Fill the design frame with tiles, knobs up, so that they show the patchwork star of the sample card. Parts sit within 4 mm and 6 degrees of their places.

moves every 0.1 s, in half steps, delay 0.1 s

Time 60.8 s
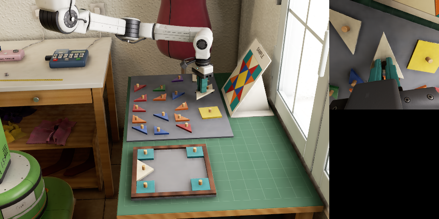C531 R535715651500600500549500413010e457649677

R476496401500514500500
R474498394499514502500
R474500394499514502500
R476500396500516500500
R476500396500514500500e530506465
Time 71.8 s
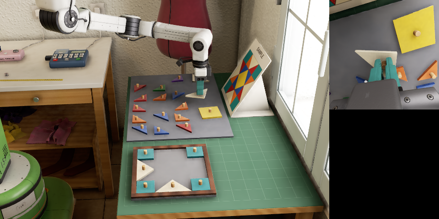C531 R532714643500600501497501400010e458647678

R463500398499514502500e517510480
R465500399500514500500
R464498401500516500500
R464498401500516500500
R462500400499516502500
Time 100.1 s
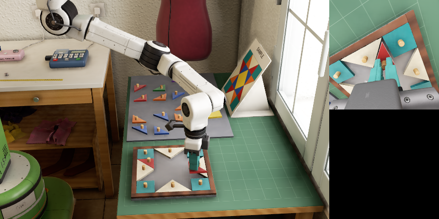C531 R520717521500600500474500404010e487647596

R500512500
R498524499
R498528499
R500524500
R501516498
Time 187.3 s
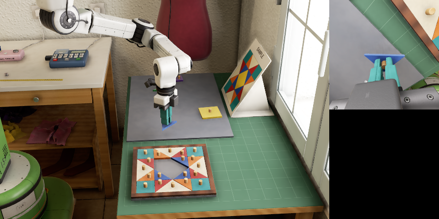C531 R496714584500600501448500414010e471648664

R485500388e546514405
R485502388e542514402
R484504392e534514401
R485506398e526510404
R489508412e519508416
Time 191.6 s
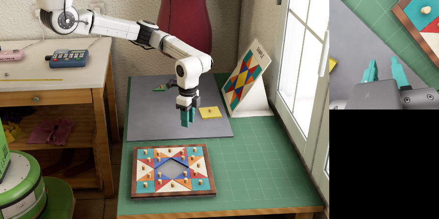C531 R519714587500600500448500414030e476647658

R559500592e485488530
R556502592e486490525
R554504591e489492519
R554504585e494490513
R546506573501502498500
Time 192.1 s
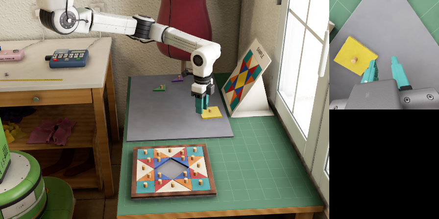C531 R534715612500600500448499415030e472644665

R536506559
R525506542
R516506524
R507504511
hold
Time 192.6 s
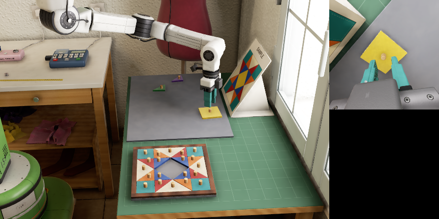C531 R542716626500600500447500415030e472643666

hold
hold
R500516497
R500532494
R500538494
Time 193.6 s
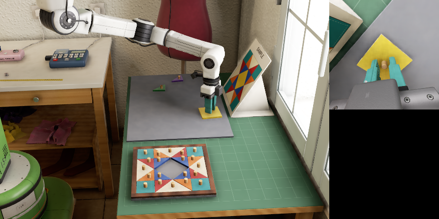C531 R543725625500600500447500415018e472647664

hold
hold
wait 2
R500484500
R498468499
R495456490500496500500e504474511
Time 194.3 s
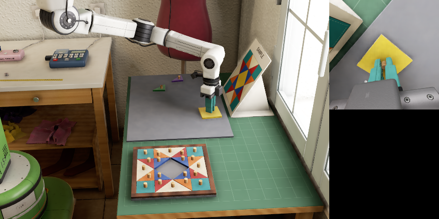C531 R543724625500600500447500415010e472647664

R488454477499492502500
R479462453499488502500
R470474433500482500500
R463488414502480501500
R458496401500480500500e516508472
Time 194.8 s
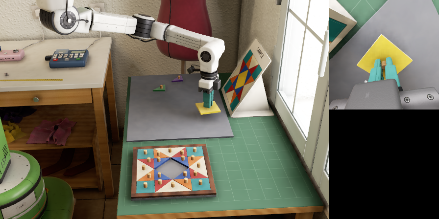C531 R539714616500600500455500411010e473643665

R455500396500480500500e518508466
R455498396500480500500e521510460
R453500397499482502500e522514456
R453500397499482502500e521516450
R453500397500480500500e522518443
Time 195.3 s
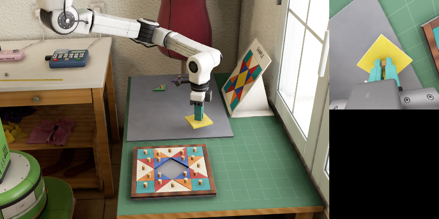C531 R527714590500600500472500404010e478646655

R455498396500480500500e523514438
R453498395500480500500e523512433
R455498396500480500500e521512429
R455502396500480500500e519512425
R453502397498480499500e516512422
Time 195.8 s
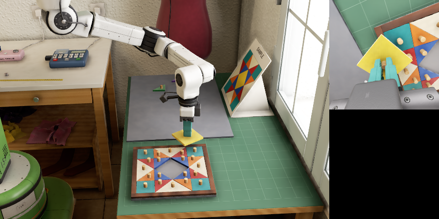C531 R515713562500600500490500401010e484649638

R455504399498482499500e510512420
R457506406499482502500e506512421
R464508419499482502500
R472508434498484499500
R481508455498488499500
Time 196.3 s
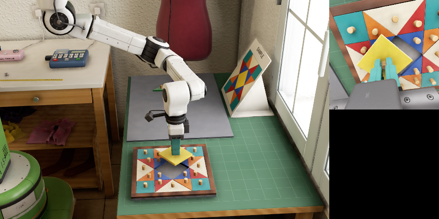C531 R504715537499600500507500400010e486652618

R488506471500492500500
R495502488
hold
R500500500
hold
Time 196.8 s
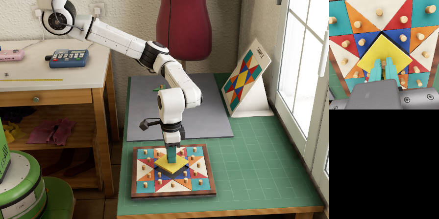C531 R501717530500600500514500401010e486654612

hold
R499512502
R499526502
R500528500
R500522500
R500516500
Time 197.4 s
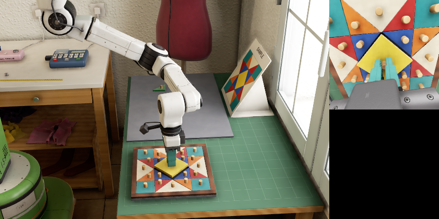C531 R501721530500600500514500401010e485656611

R500510500
R500506500
hold
hold
hold
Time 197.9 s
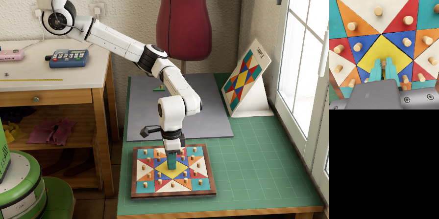C531 R501724530500600500514500401010e484657611

R500500500500498500510
R500498500
R500484500e507488501
R499466502e510480503
R501450508e512476510
R500438518500500500530e512474520
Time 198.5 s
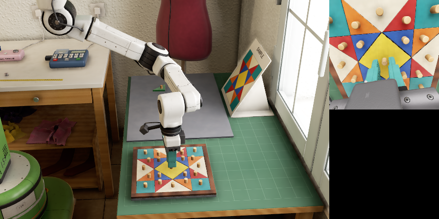C531 R501719530500600500514500401020e485655611

R502428538e512472539
R502424557500500500540e509470557
R504432579500500500532e503474576
R503440589e497478584
R503452592e490482583
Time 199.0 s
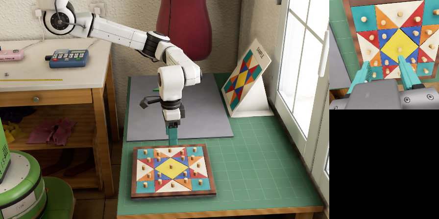C531 R501701545500600499515499401060e488648624

R503462586e485484576
R503476568
R501486548
R501492524
hold
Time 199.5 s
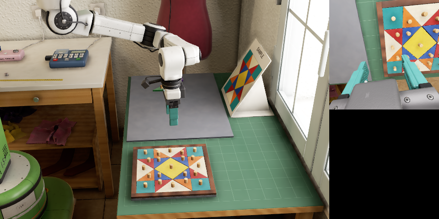C531 R502694562500600499514499401070e484645642

R500500500
hold
hold
hold
hold
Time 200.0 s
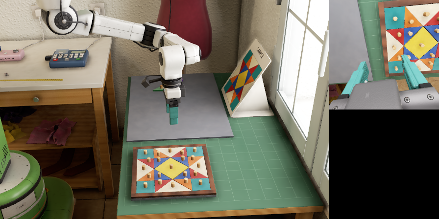C531 R502694563500600500514500401070e484645643

hold
hold
hold
hold
hold
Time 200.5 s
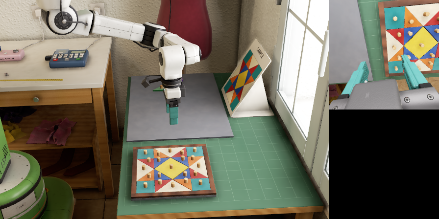C531 R502694563500600500514500401070e484645643

done
